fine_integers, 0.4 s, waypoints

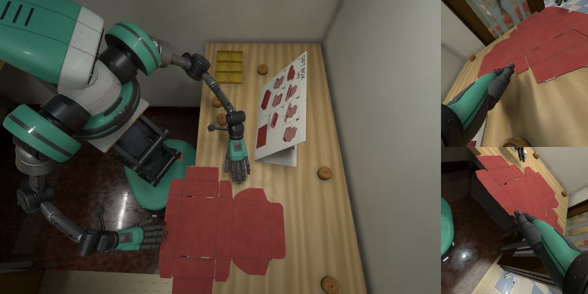R 368 -317 809, -7 -8 -99, 72 69 -10, 30, tips 55 104 75, 27 144 97, 5 153 102, -18 145 97, -40 122 85. L 510 149 790, -1 -12 -99, -67 74 -8, 28, tips 55 -104 74, 27 -141 100, 5 -153 102, -18 -145 98, -40 -122 85. Base. Camera 681 -152 1758, -24 32 -92, 83 55 -3
36830,-31721,80868,-12148,-28572,1516,2984,5512,10365,7461,2674,14379,9689,454,15319,10219,-1782,14502,9722,-3964,12247,8527,50971,14949,78972,11128,-28805,1677,2837,5537,-10370,7396,2659,-14080,10036,470,-15335,10223,-1797,-14506,9778,-3992,-12243,8478,0,0,0

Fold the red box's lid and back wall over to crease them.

36912,-31763,80824,-12114,-28506,1563,3002,5518,10362,7463,2687,14331,9706,461,15334,10203,-1779,14432,9780,-3971,12246,8529,54495,17672,76228,9661,-29498,3056,2791,5493,-10386,7416,2752,-14339,9680,465,-15280,10195,-1803,-14503,9783,-3992,-12243,8476,27,-4,0
